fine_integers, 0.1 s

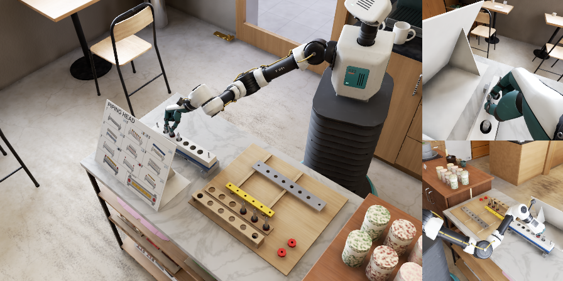R 486 -679 942, 46 -13 -88, -28 -96 0, 1, tips 15 35 124, 17 58 126, 7 45 62, -10 43 56, -22 41 51. Base. Camera 1520 45 2160, -61 -32 -73, -40 91 -6
48626,-67940,94247,29527,-4209,7519,149,1530,3493,12422,1670,5750,12566,652,4534,6223,-1005,4297,5570,-2183,4142,5098,0,0,0

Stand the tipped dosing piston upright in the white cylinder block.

48394,-67883,94052,29416,-4169,7899,0,1726,4575,12107,1784,4812,12252,648,4537,6216,-1018,4326,5552,-2143,4141,5096,7,-9,-3
